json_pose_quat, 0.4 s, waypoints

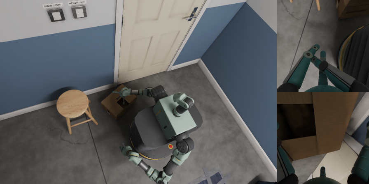R 187 -554 206, 1 -30 -96, -11 -95 29, 142, tips 0 -109 127, 95 55 129, -96 55 129. L 399 21 347, 15 -53 -84, -71 -65 28, 30, tips 0 -34 130, 13 -13 155, -16 -8 155. Camera 563 161 1931, -30 -35 -89, -91 39 15
{"right": {"position": [0.187, -0.554, 0.206], "rotation": [0.149, 0.987, -0.052, 0.011], "gripper": 0.142, "thumb": [0.000, -0.109, 0.127], "index": [0.095, 0.055, 0.129], "middle": [-0.096, 0.055, 0.129]}, "left": {"position": [0.399, 0.021, 0.347], "rotation": [0.228, 0.890, -0.354, 0.174], "gripper": 0.030, "thumb": [0.000, -0.034, 0.130], "index": [0.013, -0.013, 0.155], "middle": [-0.016, -0.008, 0.155]}}

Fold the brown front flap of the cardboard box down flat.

{"right": {"position": [0.177, -0.533, 0.140], "rotation": [0.150, 0.987, -0.051, 0.013], "index": [0.096, 0.055, 0.129]}, "left": {"index": [0.013, -0.012, 0.155], "middle": [-0.015, -0.008, 0.155]}}
